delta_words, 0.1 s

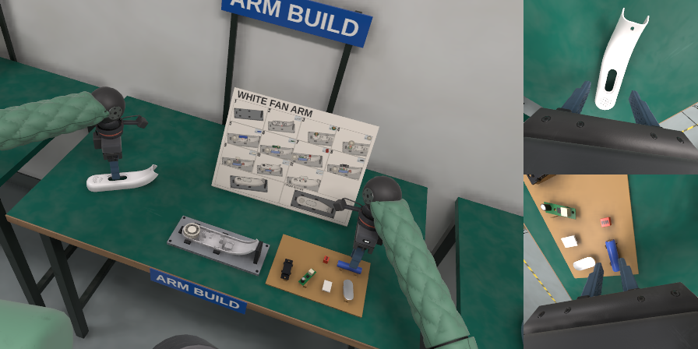R 362 911 661, -6 98 -20, 30 21 93, 28. L -301 891 903, 0 100 0, 26 0 -97, 70. Base. Camera 964, 9 69 72, 99 -13 0

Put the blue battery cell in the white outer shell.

R left 1 down 15 away 1 tipnear 1 L right 0 B500500500
